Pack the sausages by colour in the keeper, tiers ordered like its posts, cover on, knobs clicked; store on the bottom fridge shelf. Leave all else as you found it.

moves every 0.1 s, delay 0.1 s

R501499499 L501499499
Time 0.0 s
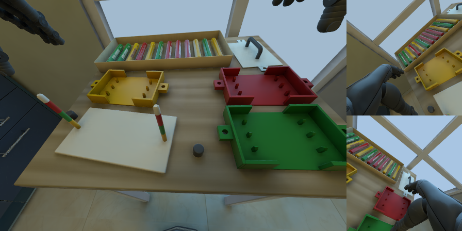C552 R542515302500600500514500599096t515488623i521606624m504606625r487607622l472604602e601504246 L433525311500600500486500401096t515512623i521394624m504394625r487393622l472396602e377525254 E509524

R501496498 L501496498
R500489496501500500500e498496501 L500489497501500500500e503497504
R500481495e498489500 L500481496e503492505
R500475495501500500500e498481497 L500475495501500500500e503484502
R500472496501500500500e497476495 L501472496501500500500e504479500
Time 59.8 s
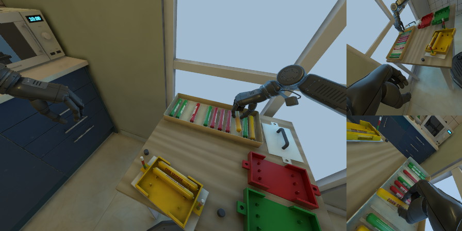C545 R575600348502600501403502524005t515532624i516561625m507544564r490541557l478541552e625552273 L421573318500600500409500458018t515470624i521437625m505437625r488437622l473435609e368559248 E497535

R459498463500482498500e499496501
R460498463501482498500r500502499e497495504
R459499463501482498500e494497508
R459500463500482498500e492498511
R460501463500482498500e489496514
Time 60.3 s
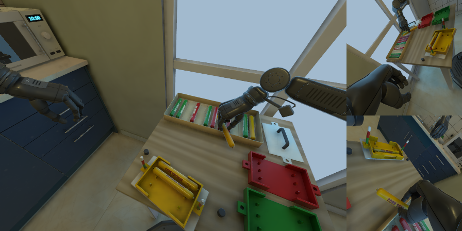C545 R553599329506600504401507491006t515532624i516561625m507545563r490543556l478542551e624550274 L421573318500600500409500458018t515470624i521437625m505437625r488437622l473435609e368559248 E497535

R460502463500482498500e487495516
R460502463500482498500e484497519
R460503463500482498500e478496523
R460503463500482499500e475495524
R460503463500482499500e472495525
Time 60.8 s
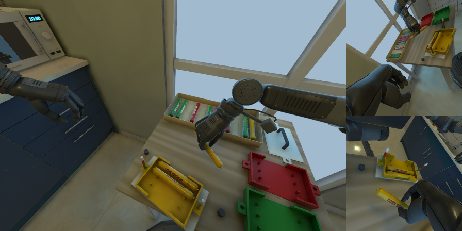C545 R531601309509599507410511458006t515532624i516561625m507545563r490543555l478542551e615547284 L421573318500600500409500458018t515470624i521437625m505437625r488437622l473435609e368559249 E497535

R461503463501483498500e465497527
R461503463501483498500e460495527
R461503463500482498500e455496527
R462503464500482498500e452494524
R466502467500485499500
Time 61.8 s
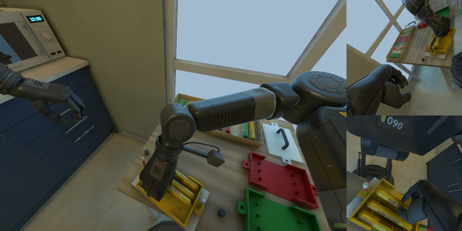C545 R497604279510599514444517419006t515532624i516561625m507545563r490543555l478542551e579544306 L421574318500600500409500458018t515470624i521437625m505437625r488437622l473435609e369559249 E497535

hold
hold
hold
R502499500
hold
hold
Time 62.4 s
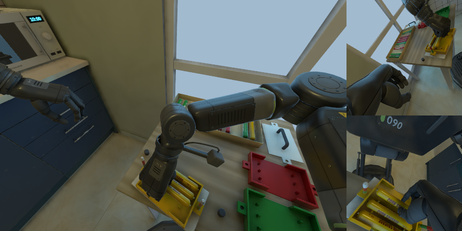C545 R497605279510599513444516419006t515532624i516561625m507545563r490543555l478542551e579544306 L421573318500600500409500458018t515470624i521437625m505437625r488437622l473435609e369559249 E497535

hold
R501502498500500499500
R501506498
R501509499500500499500
R501510499
R501511499
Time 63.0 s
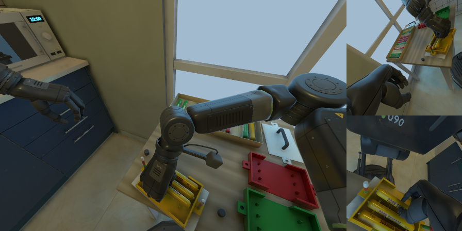C545 R497607279511599513444517419006t515532624i516561625m507545563r490543555l478542551e578545306 L421573318500600500409500458018t515470624i521437625m505437625r488437622l473435609e369559249 E497535

R501511499
R501509499
R501507499
R501503499
hold
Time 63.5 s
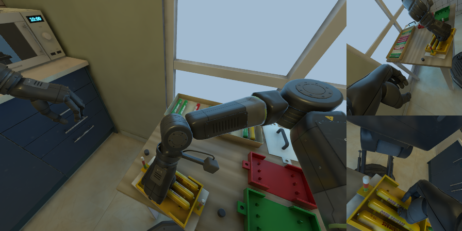C545 R497613279511598513445517419006t515532624i516561625m507545563r490543555l478542551e578549306 L421573318500600500409500458018t515470624i521437625m505437625r488437622l473435609e369559249 E497535

hold
Rt501506498i501494498
Rt499500500i500499500
Rt500499500i500501500
Rt500499500i500502500
Rt500499500
hold
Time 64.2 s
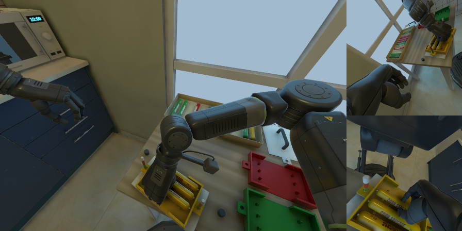C545 R497613279511598513444517419008t515531624i516563625m507545563r490543555l478542551e578549307 L421573318500600500409500458018t515470624i521437625m505437625r488437622l473435609e369559249 E497535

Rt500499500
Rt500498500
R502495500500501500500e501495500
R504488502e503490498
R511482506500504500500
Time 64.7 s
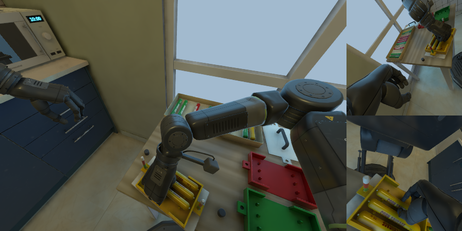C545 R497612279511598513444517419009t515530624i516564625m507545563r490543555l478542551e578548306 L421573318500600500409500458018t515470624i521437625m505437625r488437622l473435609e369559249 E497535

R521479513500508500500i499501500m500499503r500498502l500498502
R531483520500512500500m500499506r500499504l500499503
R539488527500515500500m500499504r500498507l501498506
R544491531500517500500t500499501m499500506e549497474
R546492532501517499500m499500505r500499503l500499502
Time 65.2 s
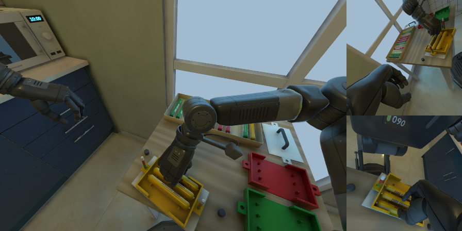C545 R510604288513599511431517430010t515529624i515565625m507544568r490542560l478541554e595545299 L421573318500600500409500458018t515470624i521437625m505437625r488437622l473435609e369559249 E497535

R545493531501517499500m499500505r500500502l500500502
R544495531501517500500m500500502r500500502
R544497531500517500500m500500502
R545498531500517499500r500500502l500500501e527503473
R546499532501518499500l500500501e522502475
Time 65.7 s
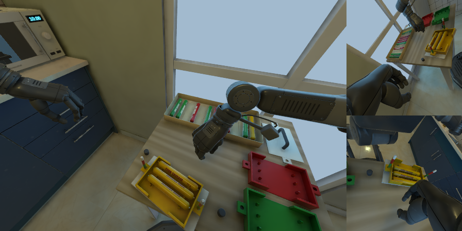C545 R534601305516598507412517456011t515528625i515565625m506543573r490541564l478540558e616546283 L421573318500600500409500458018t515470624i521437625m505437625r488437622l473435609e369559248 E497535

R545499531501517499500e518503478
R545499532501517500500r500499501e515505481
R544499531501517500500e512503483
R545501531500518499500l501499501
R545502531501517499500
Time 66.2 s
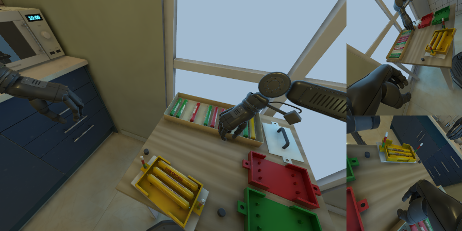C545 R557600321517598502403517484011t515528625i515565625m506543574r490540566l478540559e626548271 L421573318500600500409500458018t515470624i521437625m505437625r488437622l473435609e368558248 E497535

R545507531501517499500
R544508532501517500500
R543509531501517500500
R543509530501517499500e498500504
R538508526501515499500
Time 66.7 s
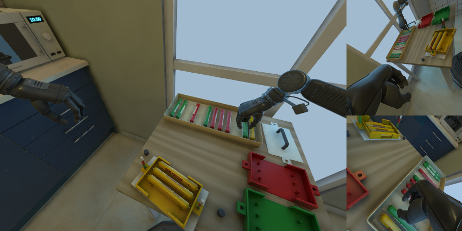C545 R583605340517598496404518520011t515528625i515565625m506543574r490540566l479539560e627551269 L421573318500600500409500458018t515470624i521437625m505437625r488437622l473435609e368559249 E497535

R529505520501511499500
R518503512501507500500
R507500505
hold
R499499499500500499500
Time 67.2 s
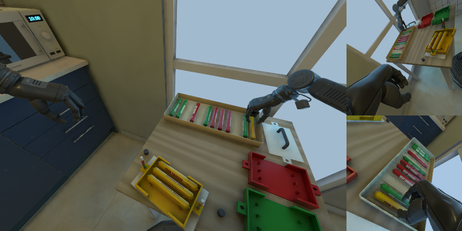C545 R597608349516598493409518537011t515528625i515565625m506543574r490540566l479539560e626551271 L421573318500600500409500458018t515470624i521437625m505437625r488437622l473435609e368559248 E497535

hold
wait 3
R499498499
hold
hold
hold
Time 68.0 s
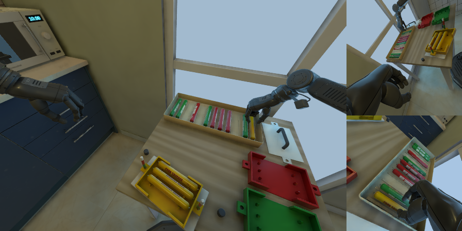C545 R597608349517598493409518537011t515528625i515565625m506543574r490540566l479539560e626551271 L421573318500600500409500458018t515470624i521437625m505437625r488437622l473435609e368559248 E497535

R500503498
R500508498
R501511498
R502512498
R502510498i500501500
R502508498
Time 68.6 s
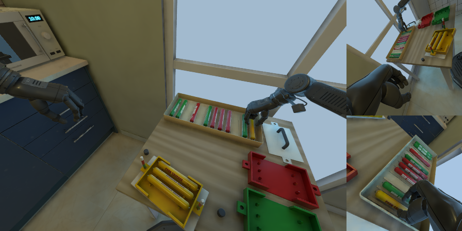C545 R597612348517598493409518537011t515528625i515564625m506543574r490540566l479539560e626553271 L421573318500600500409500458018t515470624i521437625m505437625r488437622l473435609e368559248 E497535

R501503499
R500501499
R500501499
hold
hold
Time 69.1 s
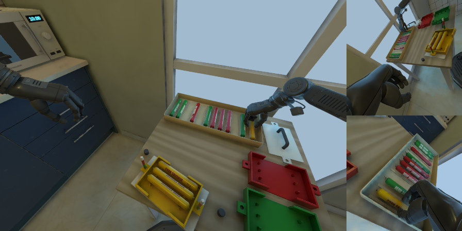C545 R598614348517598494409518537010t515529625i515565625m506543574r490540566l479539560e627554271 L421573318500600500409500458018t515470624i521437625m505437625r488437622l473435609e368559249 E497535

Rt500503500i500499501
Rt500504500i500497501
Rt500501500i499500500
Rt500505498i500496498m500500499r500500499l500500499
Rt501509497i501493497m500500497r500500497l500500497
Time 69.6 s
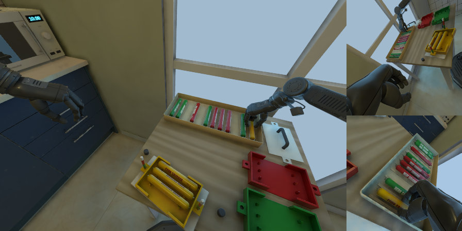C545 R598615348517598493409518537008t515531625i515563626m506543574r490540566l479539560e627554271 L421573318500600500409500458018t515470624i521437625m505437625r488437622l473435609e368559249 E497535

Rt501510497i501492497l501500497
Rt501513497i502489497m500500497r500500497
Rt501513496m500500497r500500497l501501497
R500497499i502489496m500500497r500500497
R499490498m500500497r500500497l500500498
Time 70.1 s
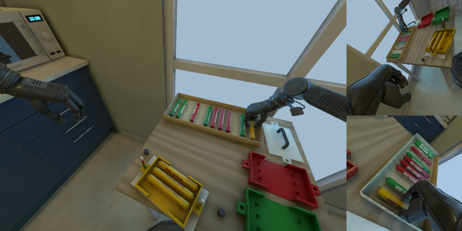C545 R598615348517598493409518537005t515532624i516561625m506544571r490540563l479539557e627554271 L421573318500600500409500458018t515470624i521437625m505437625r488437622l473435609e368559248 E497535

R497481497500499501500t501513496i502487496m500500497r500500497l500500498
R490473492500496501500m500500497l500500498
R481468486500494500500e502488495
R472468479500491500500m500500497r500501498l500501499e503489493
R465471474500488500500e502490495
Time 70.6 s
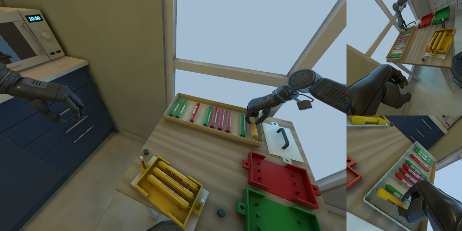C545 R593605345517598494407518532005t515533624i516561625m506544566r491540559l479540553e627551269 L421573318500600500409500458018t515470624i521437625m505437625r488437622l473435609e368559248 E497535

R462473472500487500500
R462473471500487500500m500501499r499501499l500501499
R462473470499487500500
R462473471499487501500
R462473472500486501500t502513496r500502499
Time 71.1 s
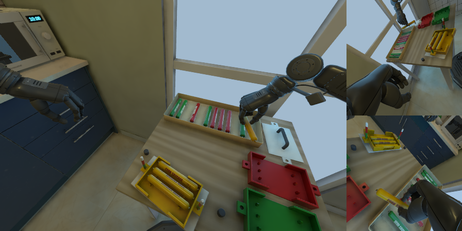C545 R573590331518598499402518510005t515533624i516561625m507545563r490541557l478541551e628546267 L421573318500600500409500458018t515470624i521437625m505437625r488437622l473435609e368559249 E497535

R462473472500487500500e493486509
R462473472500487500500e490484510
R462473471499487501500e488484512
R462474471499487501500e486485514
R462473472500487501500e484484515
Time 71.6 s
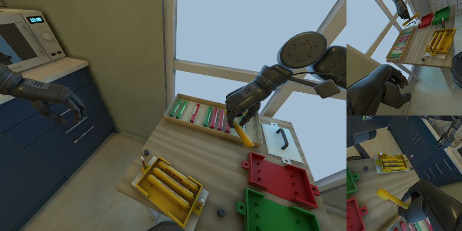C545 R552576316518598503403518485005t515533624i516561625m507545563r490543556l478541551e624539272 L421573318500600500409500458018t515470624i521437625m505437625r488437622l473435609e368559249 E497535

R462475471500487500500e481483517
R461479469500486500500e480483517
R460486469500486501500e476483518
R459492468499486501500e473484519
R458496468499486501500e469485520
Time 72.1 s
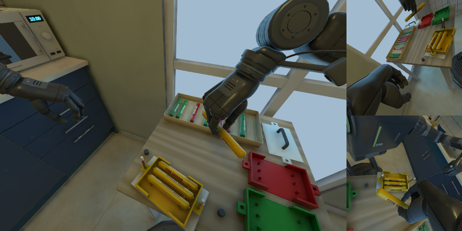C545 R531564300516598508410518460005t515533624i516561625m507545563r490543556l478541551e613530281 L421573318500600500409500458018t515470624i521437625m505437625r488437622l473435609e369559249 E497535

R458500468500487501500
R462507471500487500500
R466516473500487500500
R473529478500488501500e472504518
R478539482500489501500e475511518
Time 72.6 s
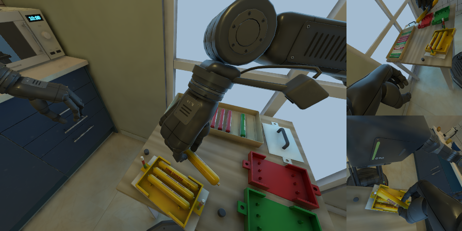C545 R509567284514598511423518439005t515533624i516561625m507545563r490543556l478541551e595524292 L421573318500600500409500458018t515470624i521437625m505437625r488437622l473435609e369559249 E497535

R482545485500489501500e476516518
R483547486500490501500e475518518
R483547486500490501500e474521517
R484543486500490501500e472521515
R487535488500492501500e476517511
